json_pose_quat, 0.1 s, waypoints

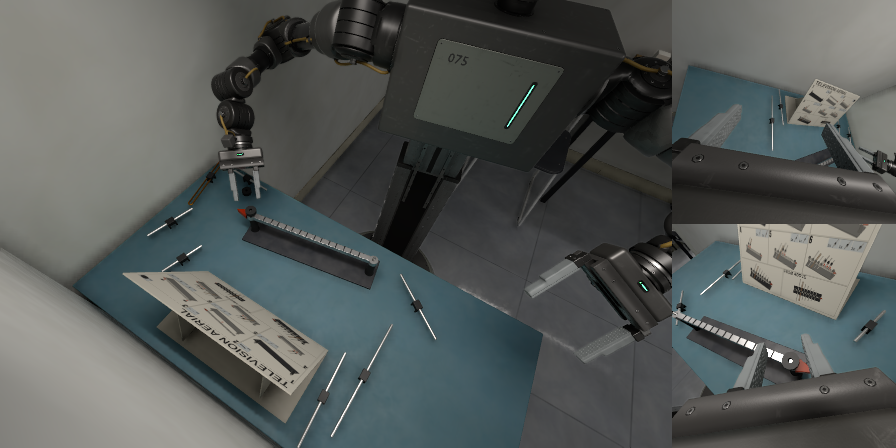R 293 -463 171, 68 40 -62, 51 -86 0, 46. L 495 189 415, 60 -57 -57, -42 -82 38, 110. Base. Camera 745 -113 861, -55 -12 -83, -32 95 8
{"right": {"position": [0.293, -0.463, 0.171], "rotation": [0.116, -0.867, -0.238, -0.422], "gripper": 0.046}, "left": {"position": [0.495, 0.189, 0.415], "rotation": [0.269, 0.877, -0.125, 0.378], "gripper": 0.110}, "base": [0.000, 0.000, 0.000]}

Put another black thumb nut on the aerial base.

{"right": {"position": [0.293, -0.462, 0.171], "rotation": [0.117, -0.867, -0.235, -0.424]}, "base": [-0.007, 0.000, -0.064]}
